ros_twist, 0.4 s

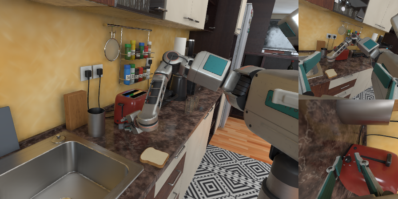R 569 -500 56, 22 -84 -49, 38 -39 84, 39. L 322 125 434, 16 -98 -7, -99 -16 5, 144. Camera 711 387 518, -27 -91 -33, -96 26 7

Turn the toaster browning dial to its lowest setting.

right_twist: {linear: {x: 0.006, y: -0.040, z: -0.024}, angular: {x: 0.00, y: 0.00, z: 0.00}}
right_gripper: {position: 0.039}
left_twist: {linear: {x: 0.000, y: 0.000, z: 0.000}, angular: {x: 0.00, y: 0.00, z: 0.00}}
left_gripper: {position: 0.144}
